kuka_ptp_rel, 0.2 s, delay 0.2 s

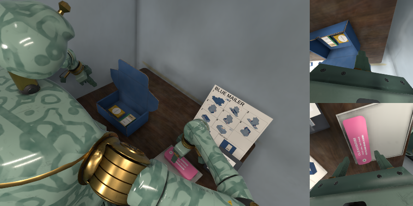R joints 45 68 -54 120 97 -93 3, 400 -302 804, 4 13 -99, -95 32 0, 75. L joints 38 59 -34 124 84 -89 32, 483 259 878, 41 -25 -87, 64 76 8, 0. Torso joints 274. Base. Camera -45 -363 1532, 64 31 -71, 50 -86 8

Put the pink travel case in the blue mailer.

R: PTP_REL {A1 -0.56, A2 -0.05, A3 -0.14, A4 -0.38, A5 -0.75, A6 0.84, A7 -0.56}
L: PTP_REL {A1 0.01, A2 0.02, A3 -0.01, A4 0.10, A5 -0.02, A6 -0.05, A7 0.10}
L: GRIP(0.4)
